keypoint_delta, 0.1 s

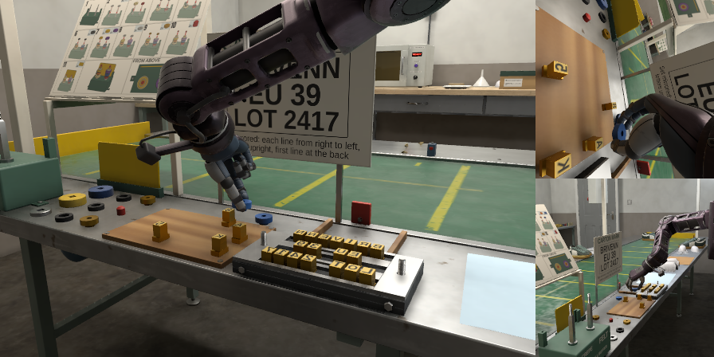R -45 185 609, 41 91 5, -10 -1 99, 23, tips 13 21 104, 20 56 105, 5 57 105, -8 35 48, -18 35 43. Base. Camera 242, 0 24 97, 100 1 0

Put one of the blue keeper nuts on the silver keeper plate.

R522504460498498498510499469t502512497i499493498m500494498r499501499l500501499
